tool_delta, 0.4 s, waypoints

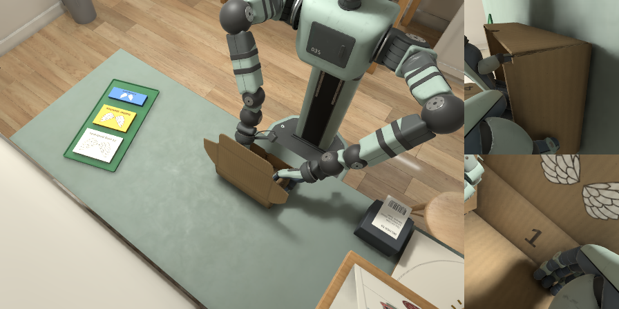R 8 1011 492, 14 98 -16, -63 -4 -77, 44, tips 11 12 105, 18 68 105, 3 69 105, -11 68 102. L 121 983 397, -40 71 -58, 78 -7 -62, 14, tips 13 -37 103, 18 -66 105, 3 -62 105, -10 -60 102. Base. Camera 1878, -2 88 48, 100 3 0

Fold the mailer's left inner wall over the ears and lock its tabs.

R497496513500500500505t504495500i500500500m500499501 L509501510500501500486t504471482i500515497m501512496r500499500 B500500500
